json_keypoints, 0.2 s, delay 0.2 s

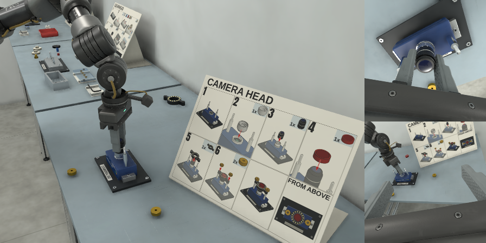R 512 -340 1173, 59 75 -30, 77 -64 -6, 110. L 590 106 907, 0 0 -100, -8 -100 0, 29. Camera 889 -715 1414, -13 88 -45, 99 15 0
{"right": {"points": [440.7, -429.3, 1209.2, 461.9, -298.4, 1177.0, 561.8, -381.1, 1168.9]}, "left": {"points": [589.9, 106.1, 1027.1, 587.7, 81.8, 907.1, 591.6, 130.4, 907.1]}}

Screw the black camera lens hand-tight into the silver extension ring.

{"right": {"points": [441.3, -428.6, 1209.4, 462.6, -297.8, 1177.1, 562.5, -380.6, 1168.9]}, "left": {"points": [589.3, 106.1, 1026.9, 581.1, 101.0, 906.9, 598.4, 111.1, 907.0]}}
